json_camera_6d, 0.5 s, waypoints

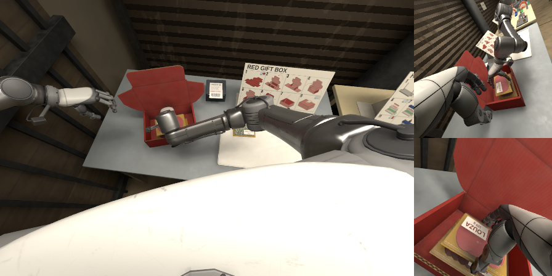R -203 -76 838, -4 40 91, -25 -89 38, 96, tips 9 -5 134, 25 107 136, 7 106 136, -11 106 131. L -403 -99 626, 12 35 93, -84 53 -9, 49, tips 13 -18 134, 25 -84 135, 6 -84 135, -12 -84 131. Base. Head -14 65. Camera 807, 0 -42 -91
{"right": {"position": [-0.203, -0.076, 0.838], "rotation": [-0.968, 0.208, -0.138, -0.246, -0.891, 0.382], "gripper": 0.096, "thumb": [0.009, -0.005, 0.134], "index": [0.025, 0.107, 0.136], "middle": [0.007, 0.106, 0.136], "ring": [-0.011, 0.106, 0.131]}, "left": {"position": [-0.403, -0.099, 0.626], "rotation": [0.529, 0.771, -0.353, -0.840, 0.534, -0.094], "gripper": 0.049, "thumb": [0.013, -0.018, 0.134], "index": [0.025, -0.084, 0.135], "middle": [0.006, -0.084, 0.135], "ring": [-0.012, -0.084, 0.131]}, "base": [0.000, 0.000, 0.000], "head": [-0.243, 1.136]}

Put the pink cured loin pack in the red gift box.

{"right": {"position": [-0.204, -0.067, 0.864], "rotation": [-0.968, 0.208, -0.142, -0.247, -0.893, 0.377], "gripper": 0.097, "thumb": [0.009, -0.007, 0.134], "index": [0.025, 0.108, 0.136], "middle": [0.007, 0.107, 0.136], "ring": [-0.011, 0.107, 0.131]}, "left": {"position": [-0.403, -0.099, 0.626], "rotation": [0.519, 0.776, -0.359, -0.847, 0.524, -0.092], "gripper": 0.050, "thumb": [0.013, -0.018, 0.134], "index": [0.025, -0.083, 0.135], "middle": [0.006, -0.083, 0.135], "ring": [-0.011, -0.084, 0.131]}, "base": [0.001, 0.000, 0.000], "head": [-0.243, 1.136]}
